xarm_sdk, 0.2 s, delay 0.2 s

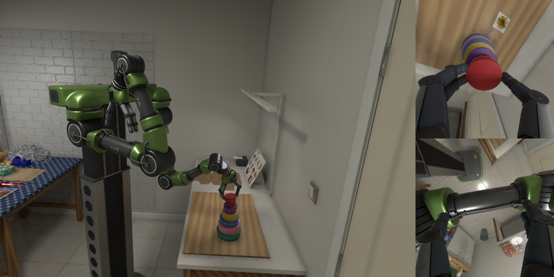R 271 -206 1519, 0 0 -100, 100 0 0, 126, tips 0 -75 146, 12 74 147, -12 74 147. L 519 326 1063, 10 12 -99, 63 76 15, 55, tips 0 36 145, 12 -36 146, -12 -36 147. Base. Camera 1042 -834 1742, -49 83 -27, 85 52 4
right.set_servo_cartesian([271.5, -205.8, 1519.2, -179.9, 0.0, 90.0])
right.set_gripper_position(850)
right.move_thumb(0.0, -74.8, 145.6)
right.move_index(11.5, 73.6, 146.7)
right.move_middle(-11.5, 73.6, 146.7)
left.set_servo_cartesian([519.2, 326.0, 1062.7, 171.1, 0.1, 140.5])
left.set_gripper_position(369)
left.move_thumb(0.0, 36.0, 144.9)
left.move_index(11.5, -36.1, 146.2)
left.move_middle(-11.5, -35.6, 146.5)
base.move(0.0, 0.0, 0.0)

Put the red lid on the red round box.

right.set_servo_cartesian([271.7, -205.9, 1519.2, -179.9, 0.0, 90.0])
left.set_servo_cartesian([523.4, 329.7, 1058.8, 173.0, -0.1, 140.6])
left.set_gripper_position(268)
left.move_thumb(0.0, 27.7, 143.5)
left.move_index(11.5, -28.2, 145.2)
left.move_middle(-11.5, -27.8, 145.5)
base.move(0.0, 0.1, 0.0)
